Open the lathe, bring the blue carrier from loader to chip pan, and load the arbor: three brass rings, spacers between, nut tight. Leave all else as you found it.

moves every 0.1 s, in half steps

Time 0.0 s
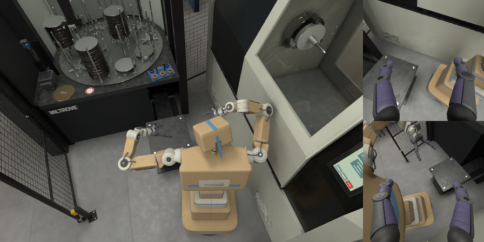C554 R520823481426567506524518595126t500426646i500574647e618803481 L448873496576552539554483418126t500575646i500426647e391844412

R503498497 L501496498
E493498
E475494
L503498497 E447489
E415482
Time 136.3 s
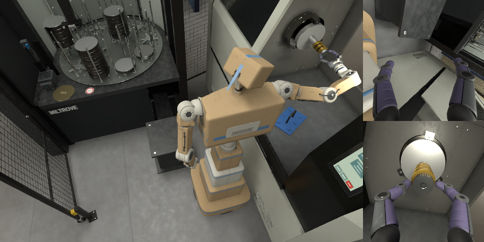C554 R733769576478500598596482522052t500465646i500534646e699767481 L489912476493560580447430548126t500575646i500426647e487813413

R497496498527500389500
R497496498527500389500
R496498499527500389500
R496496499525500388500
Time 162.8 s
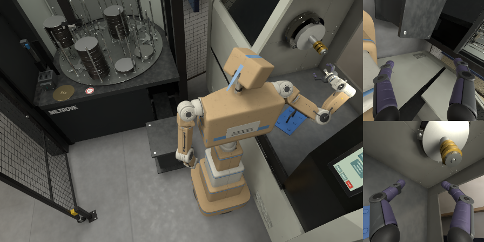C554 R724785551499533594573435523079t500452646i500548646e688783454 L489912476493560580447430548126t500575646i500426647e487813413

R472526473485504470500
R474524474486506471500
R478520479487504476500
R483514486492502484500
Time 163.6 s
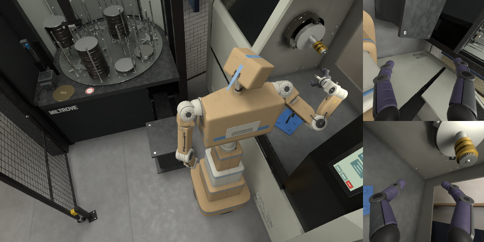C554 R719791545511542590558424529079t500452646i500548646e682787446 L489912476493560580447430548126t500575646i500426647e487813413

hold
hold
R496498502
hold
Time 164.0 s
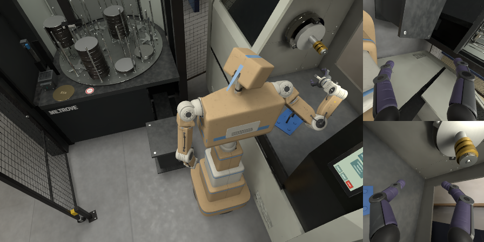C554 R719791545511542590558424529079t500452646i500548646e682787446 L489912476493560580447430548126t500575646i500426647e487813413

R498498503
hold
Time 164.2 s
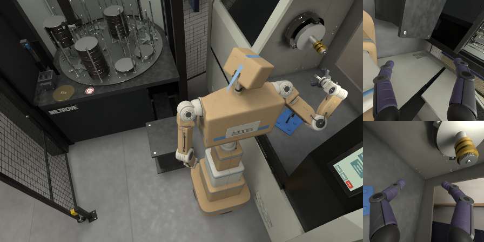C554 R719791545511542590558424529079t500452646i500548646e682787446 L489912476493560580447430548126t500575646i500426647e487813413

hold
hold
hold
hold
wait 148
done
